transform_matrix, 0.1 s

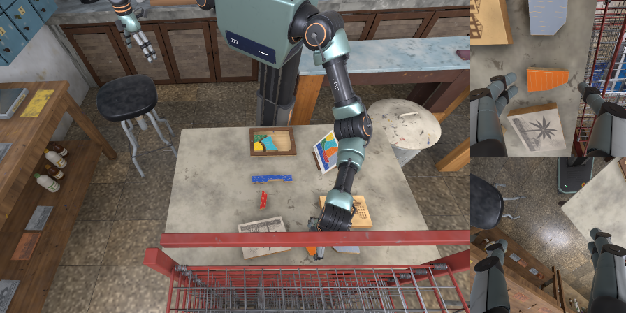R 368 -363 426, 0 0 -100, 0 100 0, 126, tips 0 -75 146, 12 74 147, -12 74 147. L 452 550 60, 0 -1 -100, 82 57 0, 97, tips 0 57 146, 12 -56 147, -12 -56 147. Base. Camera 791 511 968, -41 -39 -83, -64 77 -5
right matrix: -1.000 0.000 -0.001 0.368 0.000 1.000 0.002 -0.363 0.001 0.002 -1.000 0.426; gripper: 0.126; thumb: 0.000 -0.075 0.146; index: 0.012 0.074 0.147; middle: -0.012 0.074 0.147
left matrix: -0.571 0.821 0.002 0.452 0.821 0.571 -0.008 0.550 -0.008 -0.003 -1.000 0.060; gripper: 0.097; thumb: 0.000 0.057 0.146; index: 0.012 -0.056 0.147; middle: -0.012 -0.056 0.147
base: 0.000 0.000 0.000

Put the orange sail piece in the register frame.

right matrix: -1.000 0.000 -0.001 0.368 0.000 1.000 0.002 -0.364 0.001 0.002 -1.000 0.425
left matrix: -0.571 0.821 0.002 0.452 0.821 0.571 -0.008 0.550 -0.008 -0.003 -1.000 0.056; thumb: 0.000 0.058 0.146; index: 0.012 -0.057 0.147; middle: -0.012 -0.057 0.147
